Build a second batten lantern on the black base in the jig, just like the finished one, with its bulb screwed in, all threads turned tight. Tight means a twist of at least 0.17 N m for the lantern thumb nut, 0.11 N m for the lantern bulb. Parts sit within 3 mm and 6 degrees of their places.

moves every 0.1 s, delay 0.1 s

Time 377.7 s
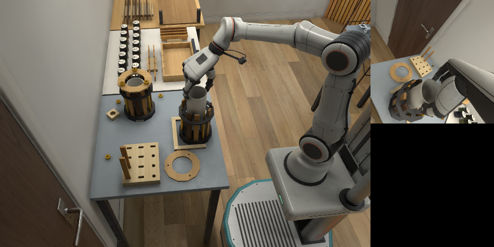C551 R510717465495600506413499450052t521515676i521614678m509564589r485561579l469560572e609624409

R501536499
R501527499
R501520500
R500512500
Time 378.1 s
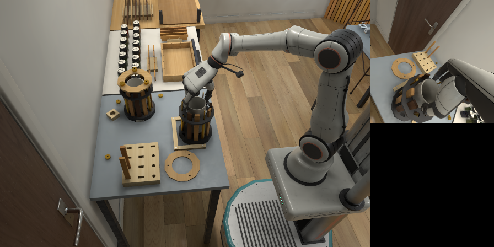C551 R511734464495600506413499450052t521515676i521614678m509564589r485561579l469560572e605625413

R501509499
R501506499
R501505499
hold
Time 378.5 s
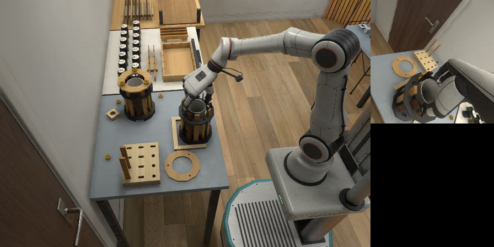C551 R511738464495600506413499450052t521515676i521614678m509564589r485561579l469560572e604626414

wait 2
R500500500t501514500i501486499
Rt500505500i500495500
Rt500499500i500501500
Rt500499500i500501500
Rt500498500i500502500
Rt500498500i500502500
Rt500495500i500506500m500499503r500499502l500499502
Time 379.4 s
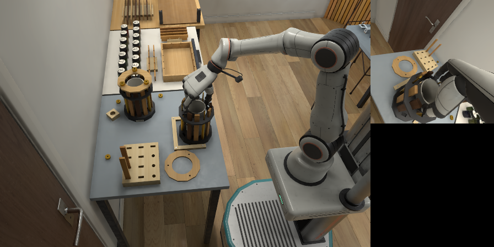C551 R511739464495600507413499450056t521513677i521617678m509564589r485561579l469560572e604626415

Rt500493500i500508500m500499508
Rt501495500m500499508r500497508l501497507
Rt501498500m500500509r500498505l502496506
Rm500499508r501496506l501498507
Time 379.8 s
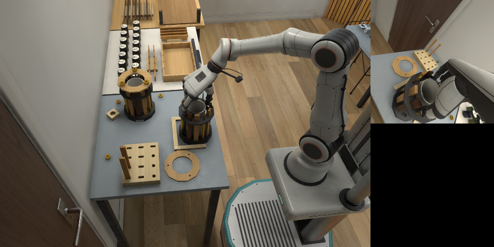C551 R511739464495600506413499450065t521507677i521624678m509563597r486559585l469557577e604626415

Rm500499507r500499507l500500504
Rl500501504
Rm500500502r500501505
Rl501500502
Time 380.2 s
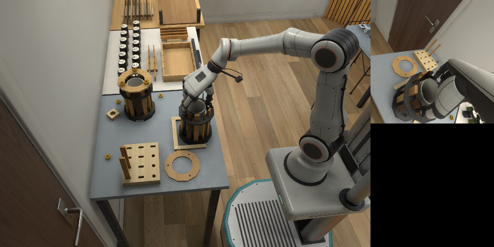C551 R511739464495600506413499450065t521507677i521625678m509562604r486557592l469556583e604626415

R501496499r500500501l501499501
R501476499
R499455499l500499501
R495449495501497500500
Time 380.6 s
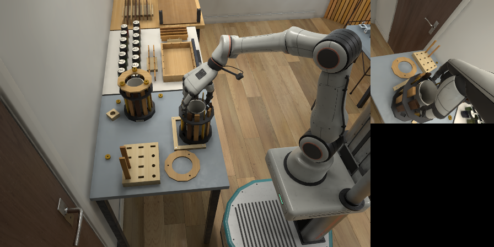C551 R510732464494600507413498450065t521507677i521625678m509562605r486557594l470556584e605626413

R488459488501494501500t500503500i501498500
R476479476501489502500t500509500i501492500
R465494466501484504500t500512500i500489500
R461504463501482504500t500512500i500488500
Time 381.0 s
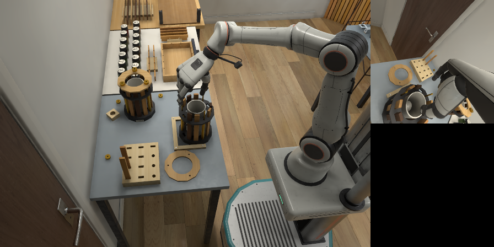C551 R503718457491599508420498440057t522512677i522620678m509562605r486557594l469555585e607625410

R460505462501481505500t500511500i500488500
R460505462501481506500t500510500i500488500
R461504462501482506500t500509500i500488500
R462504463501482506500t500509500i500488500
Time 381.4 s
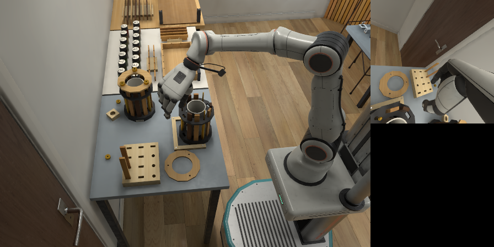C551 R485721441483598507440495420036t522526677i521605678m509562605r486557594l469555585e597627412

R461505462501481506500t500510500i500487500
R460505462501481506500t500510500i501487500
R461504463501482506500t500511500i500494500
R461504463501482506500t500511500i500494500
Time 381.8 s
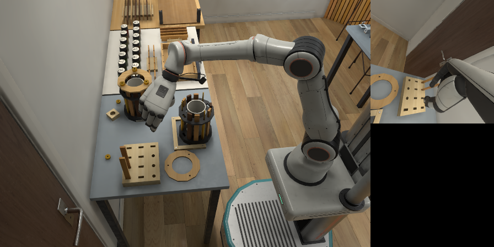C551 R470722426475597504462494408019t522536677i522591678m509562605r486557594l469555585e584632414

R461504463501482506500t500501499i500496499
R461504464501482506500t500504498i501489497m500500498r500501498l501501498
R462504465501482506500t500503500i500499500m500500501r500501500l501500500
R464506466501483506500t500504500i500497500m499500500r500500499l501500499
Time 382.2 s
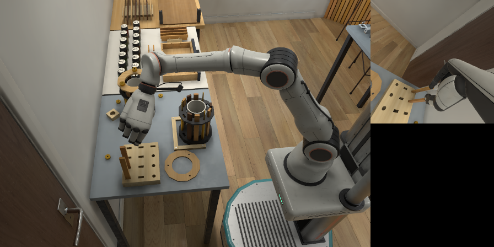C551 R452724409468595498489494401008t522543676i522584677m509562605r486557594l470555585e568642414

R467507469501485505500t501509498i501494498m500500497r500500497l500500497
R479512480501490504500t500500501i500502500m500500501r500500501l500500501
R492516492t499500501i499505501m500500501
R499510499l500500502
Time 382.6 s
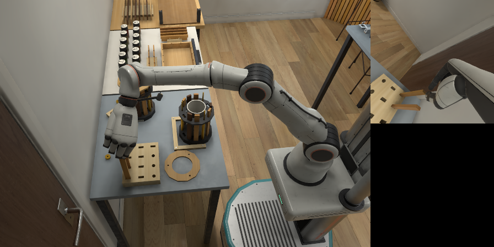C551 R438730396464593493512497401000t522549676i523580677m509562604r486557592l470556583e554655412

R501503500499500501500
hold
hold
hold
hold
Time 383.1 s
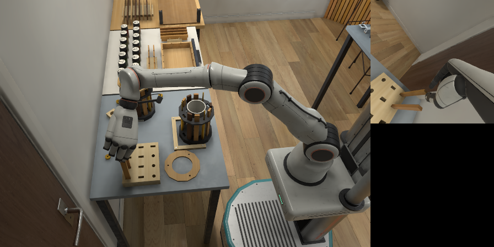C551 R438731396463593492512496401004t521548677i522584678m509562605r486557594l469556585e553655412

hold
hold
R502498501
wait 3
R500507500
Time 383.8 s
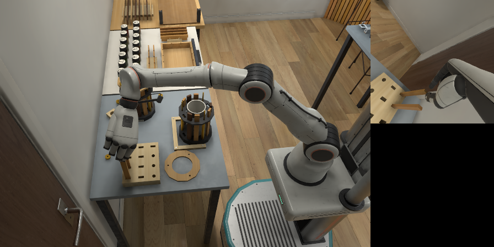C551 R438731396463593492512496401004t521548677i522584678m509562605r486557594l469556585e554655412

R500513501
R500515501
R501510500
R501505500
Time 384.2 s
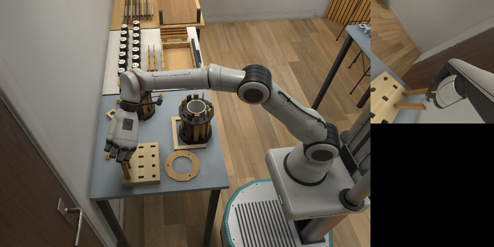C551 R438736396463593492512496401004t521548677i522584678m509562605r486557594l469556584e552656412

R501501500501500500500
hold
Rt500503500i500498500
Rt500506500i500496500
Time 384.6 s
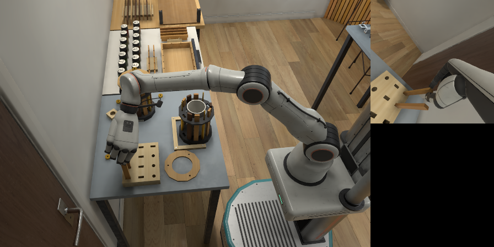C551 R438738396463593493512497401004t521548677i522584678m509562605r486557594l469556584e552657412

hold
Rt500505500i500496500
Rt500502500
Rt501504499i501496499m500500499r500500499
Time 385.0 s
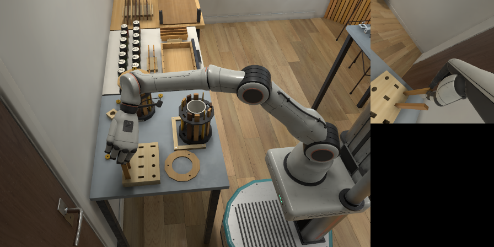C551 R438737396463593493512497401000t521553677i523581678m509562605r486557594l469556584e552656412

Rt501509497i501492497m500500496r500500496l501500496
Rt501512495i502488495m500500495l501501496
Rt501512496i502489496m500500495r500500496
Rt501512496i502488496m500500496r500500496l501501496
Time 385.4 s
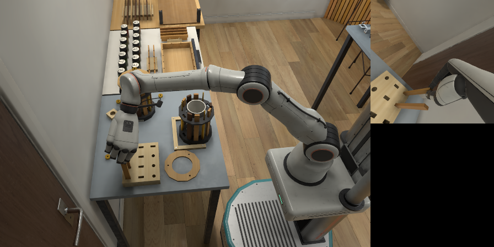C551 R438737396463593493512497401000t521554676i523580678m509562602r486557591l470556581e552656412

Rm500500496r500500496
Rm500500496r500501496l501501497
Rm500500496r500501496l500501497
R501495500m500500496r500501496l500501497
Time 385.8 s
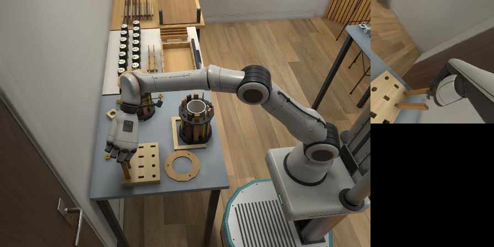C551 R438737396463593493512497401000t521554676i523579678m509563597r486557586l470557578e552656412

R501476500m500500496r499501496l500501497
R503457502500501500500m500500496r499501496l500501497
R513455510500506500500m500501496r499501497
R523465519499512500500
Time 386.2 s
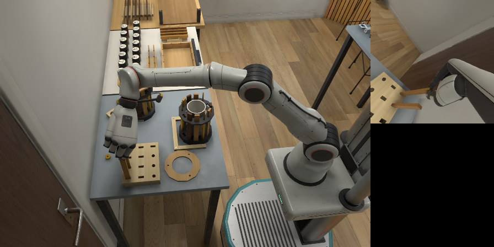C551 R438728397463593493511497401000t521554676i523579678m509563592r486559582l469559574e554654412

R530473526499516500500m500501498r500502499
R533477530500518500500
R534479530500518500500
R534480530500518500500
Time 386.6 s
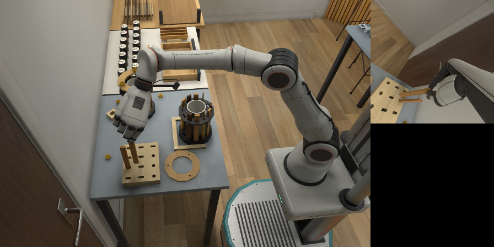C551 R449715408462592500489496401000t521554676i523579678m509564589r486560580l469559573e571639412

R534479530500518500500
R533479529500518499500
R533479530500518499500
R533479530500518499500
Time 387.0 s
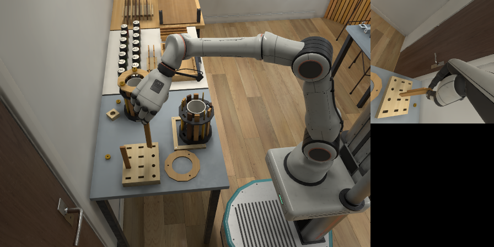C551 R463706422463592510462495408000t521554676i523579678m509564589r486560580l469559573e590629409

R533479530500518500500
R533480530501518500500
R533480530501518499500
R532479530500518499500
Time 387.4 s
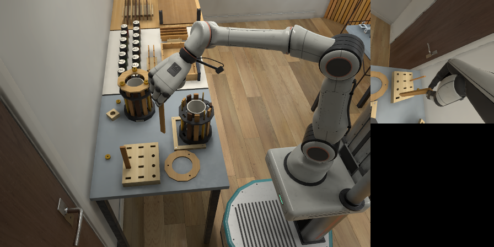C551 R477698436466592519438494422000t521554676i523579678m509564589r486560580l469559573e607624405

R532479530500518499500
R531481529501518499500
R527487526501516499500
R521495520501512499500
